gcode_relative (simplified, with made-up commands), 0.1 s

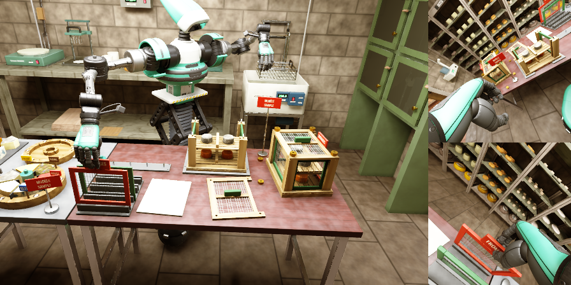R 437 -714 215, 0 -1 -100, 81 -59 0, 3, tips 16 35 124, 21 55 126, 4 53 125, -13 50 121, -27 51 109. L 323 306 384, 0 0 -100, -79 61 0, 32, tips 15 -24 124, 21 -70 125, 4 -70 125, -13 -71 122, -28 -73 109. Base. Camera 1325 -1009 766, -63 61 -47, 68 73 3

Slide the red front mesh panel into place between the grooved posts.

T1 G91 G1 X0.6 Y3.6 Z21.5 A0.0 B0.0 C0.0 S0.4
